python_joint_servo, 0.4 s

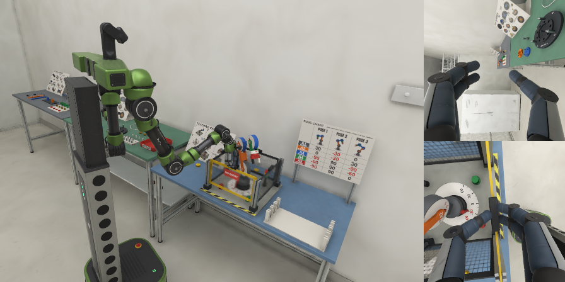R joints 6 18 101 1 -81 153, 621 -311 1049, 1 -28 -96, -96 -27 7, 7, tips 0 -12 144, 12 12 146, -12 12 146. L joints 77 -17 140 0 -77 0, 180 660 1176, 22 97 -7, -2 -7 -100, 49, tips 0 34 146, 12 -33 146, -12 -32 146. Torso joints 734. Base. Camera -380 -1315 1842, 58 70 -41, 79 -61 6
right.servo_j([0.098, 0.320, 1.767, 0.019, -1.405, 2.663])
right.gripper.move(0.007)
right.move_thumb(0.000, -0.012, 0.144)
right.move_index(0.012, 0.012, 0.146)
right.move_middle(-0.012, 0.012, 0.146)
left.servo_j([1.352, -0.300, 2.451, 0.003, -1.350, -0.004])
left.gripper.move(0.049)
left.move_thumb(0.000, 0.034, 0.146)
left.move_index(0.012, -0.033, 0.146)
left.move_middle(-0.012, -0.032, 0.146)
torso.move(0.734)
base.move(0.000, 0.000, 0.000)

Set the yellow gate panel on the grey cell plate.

right.servo_j([0.099, 0.300, 1.735, 0.021, -1.350, 2.662])
right.gripper.move(0.000)
right.move_thumb(0.000, 0.015, 0.130)
right.move_index(0.012, -0.015, 0.130)
right.move_middle(-0.012, -0.016, 0.131)
left.move_thumb(0.000, 0.034, 0.145)
left.move_middle(-0.012, -0.033, 0.146)
